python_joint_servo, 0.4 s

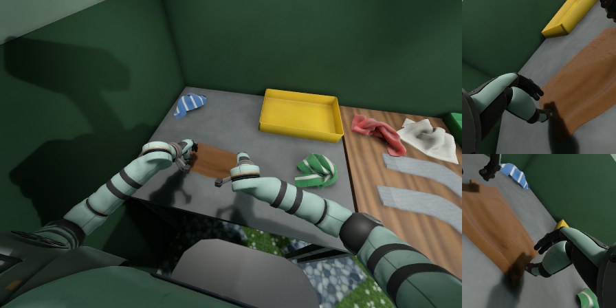R joints 47 11 -65 98 28 -101 102, 445 77 834, 18 3 -98, 97 17 18, 31, tips 13 18 104, 18 61 105, 3 61 105. L joints 7 43 -15 119 38 -71 52, 458 280 835, 18 -2 -98, -98 7 -18, 31, tips 12 -18 104, 17 -61 105, 3 -61 106. Torso joints 264. Base. Head 14 49. Camera 120 21 1381, 56 16 -81, 25 -97 -2
right.servo_j([0.824, 0.189, -1.128, 1.703, 0.491, -1.763, 1.773])
right.gripper.move(0.031)
right.move_thumb(0.013, 0.018, 0.104)
right.move_index(0.018, 0.061, 0.105)
right.move_middle(0.003, 0.061, 0.105)
left.servo_j([0.120, 0.744, -0.266, 2.072, 0.669, -1.237, 0.903])
left.gripper.move(0.031)
left.move_thumb(0.012, -0.018, 0.104)
left.move_index(0.017, -0.061, 0.105)
left.move_middle(0.003, -0.061, 0.106)
torso.move(0.264)
base.move(0.000, 0.000, 0.000)
head.move(0.250, 0.848)

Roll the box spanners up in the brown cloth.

right.servo_j([0.828, 0.193, -1.136, 1.701, 0.464, -1.745, 1.777])
right.move_index(0.017, 0.061, 0.105)
left.servo_j([0.120, 0.734, -0.268, 2.064, 0.633, -1.211, 0.895])
left.gripper.move(0.032)
left.move_thumb(0.013, -0.017, 0.104)
head.move(0.248, 0.848)
